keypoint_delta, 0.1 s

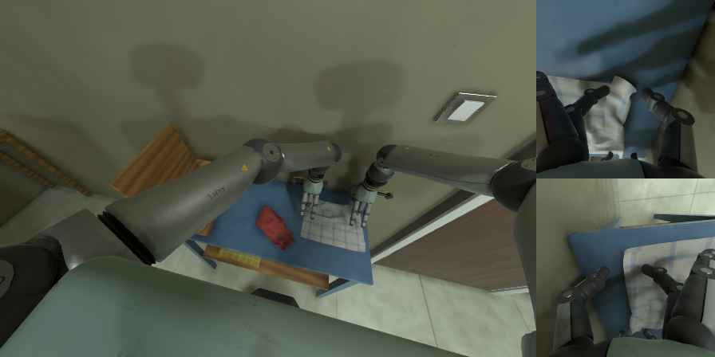R 388 703 402, 0 100 0, -24 0 -97, 45, tips 0 -32 145, 23 100 132, 0 30 146, -23 102 129. L 186 703 443, 0 100 0, 23 0 97, 45, tips 0 32 145, 23 -103 129, 0 -31 146, -23 -102 129. Base. Camera 728, 0 79 62, 100 0 0

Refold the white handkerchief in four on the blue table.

R501500502499501496501501505t500501500i500503497m500500500r500500500 L501500502500501505498501496t500500500i500501500m500500500r500500500 B500500500
